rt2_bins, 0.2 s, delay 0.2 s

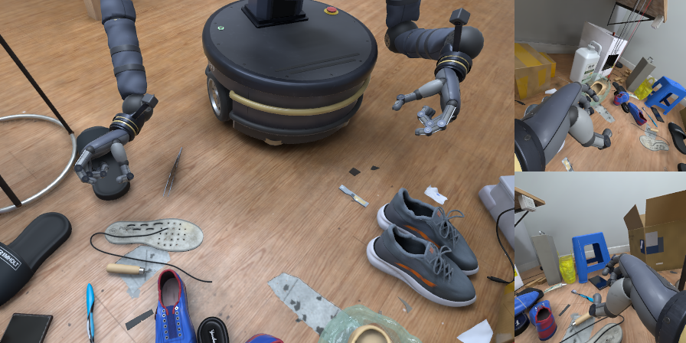R 324 -599 174, 87 -12 -47, 13 -88 46, 25, tips 17 19 107, 16 75 107, 6 43 74, -10 40 66, -21 39 59. L 499 -7 332, -8 -86 -50, -99 10 -2, 41, tips 15 -9 117, 15 -86 118, 6 -43 75, -10 -40 66, -22 -39 60. Camera 835 -517 765, -56 30 -77, 40 91 7

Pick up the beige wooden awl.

0 141 120 118 128 150 145 187 128 128 128 128 128 128 128 128 128 128 128 128 128 128 128 132 115 141 139 113 129 146 128 128 128 128 128 128 128 128 128 128 128 128 128 128 128
